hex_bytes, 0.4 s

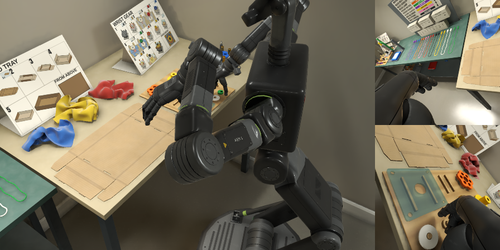R 97 1025 1461, 0 100 0, -100 0 2, 57, tips 15 -3 125, 15 95 127, 7 44 74, -10 40 66, -22 39 59. L -77 682 869, 0 100 0, 100 0 7, 96, tips 15 12 123, 21 -106 124, 4 -106 125, -13 -107 122, -28 -104 102. Base. Camera 1069, -2 64 77, 100 3 0

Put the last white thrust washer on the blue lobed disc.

7FC8048C17FD8017E28D780283F8048037C88018008008008008008008008008008057FF800800800800000800800800800800800800800800800800800800800800800800800
